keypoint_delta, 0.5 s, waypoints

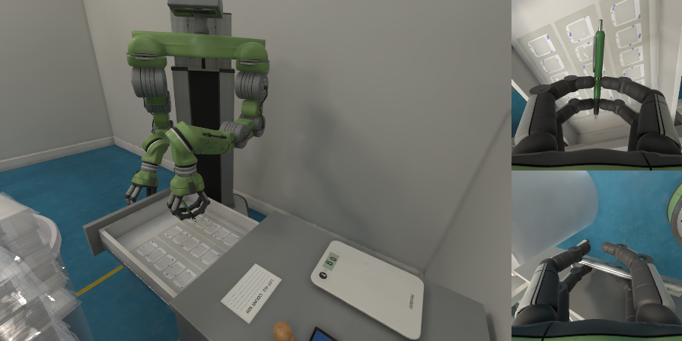R -426 560 751, -19 86 -47, 57 49 66, 15, tips 18 -16 146, 18 15 147, -18 15 146, -18 -15 147. L -185 466 606, 0 100 0, 83 0 56, 5, tips 18 12 130, 18 -10 130, -18 -10 130, -18 11 130. Camera 581, 2 44 90, 100 -5 0

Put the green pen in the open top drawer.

R500501500497497498502502504t500500500i500500500m500502501r500500499 L452514530497501488499501514t500498498i500504498m500505497r500494497
